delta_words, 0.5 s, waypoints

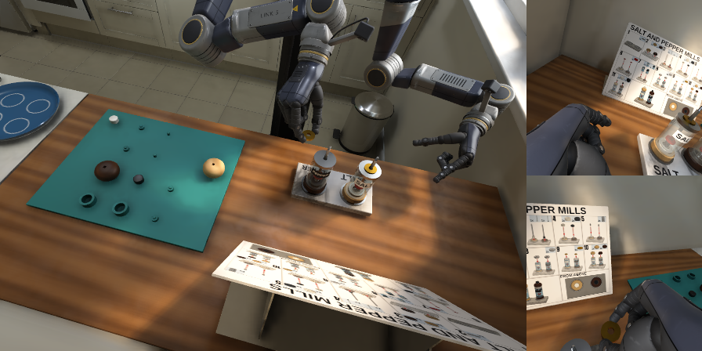R 127 414 407, 31 88 -36, -76 0 -65, 12, tips 15 28 124, 15 66 125, 7 44 67, -10 42 60, -21 41 54. L 458 512 429, -86 50 -10, -11 0 99, 72, tips 15 12 123, 15 -106 124, 6 -44 74, -10 -40 66, -22 -39 59. Base. Camera 1463, 6 82 57, 100 -7 0

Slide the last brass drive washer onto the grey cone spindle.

R right 32 down 5 near 8 close 12t500503499i500496499m500500500r500500500l500500500 L right 0 close 1t500500500i500500500m500500500r500500500l500500501 B500500500
